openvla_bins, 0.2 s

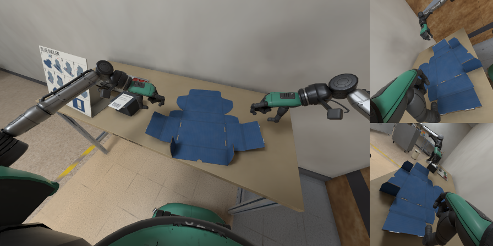R 310 -21 506, -15 57 81, -90 -41 13, 29, tips 15 17 108, 16 77 109, 6 43 74, -10 40 66, -21 39 59. L -139 -70 558, 19 60 77, -98 19 9, 29, tips 16 -16 108, 16 -78 109, 6 -44 74, -10 -40 66, -21 -39 59. Base. Head 10 45. Camera 1310, -2 -64 -77

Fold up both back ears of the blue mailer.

121 102 150 128 128 128 59 128 129 129 128 127 128 128 128 128 128 127 128 128 128 128 144 105 146 128 127 126 60 129 126 128 129 129 127 128 128 128 128 128 128 128 128 128 128 128 128 128 128
